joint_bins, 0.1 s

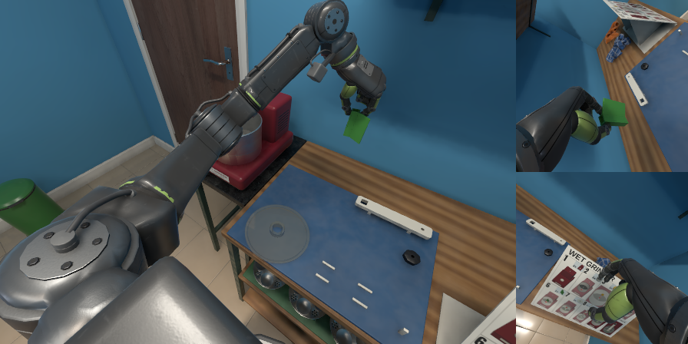R joints 92 90 -65 132 83 -83 44, 374 -343 330, 0 1 -100, 100 -2 0, 61, tips 15 9 124, 24 85 125, 6 85 126, -10 40 66, -22 39 60. L joints 77 27 -38 72 75 -89 -50, 618 160 347, 33 7 -94, -22 98 0, 7, tips 15 -31 124, 16 -60 125, 7 -45 62, -10 -43 56, -22 -42 51. Torso joints 415. Base. Head 39 45. Camera 88 47 627, 55 44 -71, 62 -78 0

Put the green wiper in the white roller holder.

128 129 128 128 128 129 127 163 128 128 128 128 128 128 128 128 128 128 128 128 128 128 128 128 128 128 128 128 128 129 0 128 128 128 128 128 128 128 128 128 128 128 128 128 128 128 128 128 150 135 128 128
